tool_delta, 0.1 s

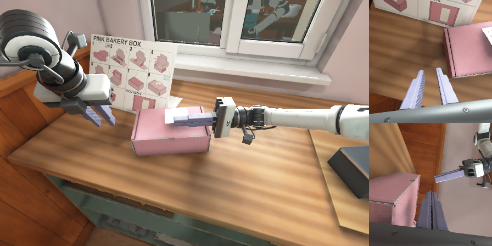R -21 335 391, -100 0 -9, 0 -100 0, 0. L -225 305 358, -4 91 41, 100 0 8, 27. Base. Camera 456, 0 66 75, 100 0 0

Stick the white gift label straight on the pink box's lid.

R499500500500499500499 L506512503500499500500 B500500500
